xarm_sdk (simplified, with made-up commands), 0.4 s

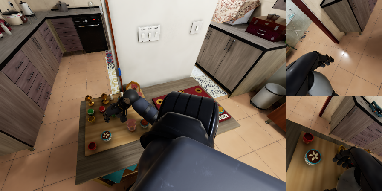R 396 -300 138, 0 0 -100, 91 41 0, 70, tips 15 4 125, 21 90 126, 4 89 126, -13 90 121, -28 91 108. L 399 340 297, 0 0 -100, -98 -20 0, 96, tips 15 12 123, 21 -106 124, 4 -106 125, -13 -107 122, -28 -104 102. Base. Head -61 47. Camera 88 -70 726, 33 -60 -73, -88 -48 0
right.set_servo_cartesian([396.4, -299.5, 138.4, -179.7, 0.1, 114.3])
right.set_gripper_position(623)
right.move_thumb(14.5, 4.0, 124.5)
right.move_index(21.2, 89.5, 125.7)
right.move_middle(3.7, 89.1, 125.6)
right.move_ring(-12.5, 90.3, 121.3)
right.move_little(-27.7, 91.5, 108.4)
left.set_servo_cartesian([399.4, 339.7, 297.2, 179.9, 0.0, -78.6])
left.set_gripper_position(850)
left.move_thumb(15.1, 12.0, 123.1)
left.move_index(21.1, -105.7, 124.2)
left.move_middle(4.0, -106.2, 125.3)
left.move_ring(-12.5, -106.9, 121.5)
left.move_little(-28.1, -104.4, 102.2)
base.move(0.0, 0.0, 0.0)
head.move(-61.5, 47.1)

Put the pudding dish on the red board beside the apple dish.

right.set_servo_cartesian([423.2, -228.3, 95.0, -179.9, -0.2, 124.4])
right.set_gripper_position(626)
right.move_thumb(14.6, 3.4, 124.5)
right.move_index(21.2, 89.7, 125.7)
right.move_middle(3.8, 89.3, 125.6)
right.move_little(-27.5, 91.1, 108.2)
left.set_servo_cartesian([399.6, 339.9, 297.1, 179.8, -0.1, -78.6])
